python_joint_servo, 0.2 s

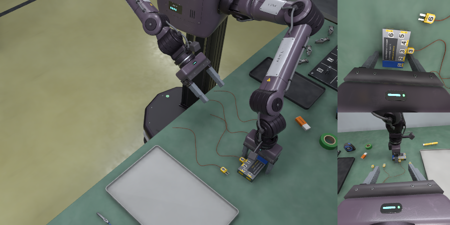R joints 123 -1 -117 92 -3 8 -58, 446 297 204, 10 85 -51, 99 -12 0, 82. L joints -45 128 12 81 -55 32 101, 489 511 15, 0 0 -100, -17 -99 0, 84. Torso joints 648. Camera 1217 589 1059, -55 -33 -77, -53 85 2
right.servo_j([2.142, -0.015, -2.043, 1.606, -0.045, 0.139, -1.011])
right.gripper.move(0.082)
left.servo_j([-0.777, 2.236, 0.218, 1.412, -0.961, 0.552, 1.760])
left.gripper.move(0.084)
torso.move(0.648)

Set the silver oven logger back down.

right.servo_j([2.142, -0.014, -2.043, 1.607, -0.045, 0.139, -1.011])
left.servo_j([-0.744, 2.244, 0.210, 1.413, -0.987, 0.569, 1.749])
